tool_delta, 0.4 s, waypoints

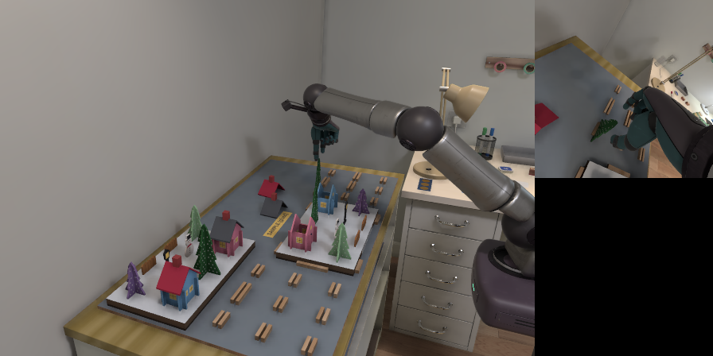R 169 475 1322, 0 100 0, 39 0 92, 38, tips 15 10 125, 15 83 126, 6 44 74, -10 40 66, -22 39 59. Base. Camera 631, 0 39 92, 100 0 0

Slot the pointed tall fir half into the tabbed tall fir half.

R501499539500500500490t500505500i500491500m499500500r500500500l500500500 B500499500
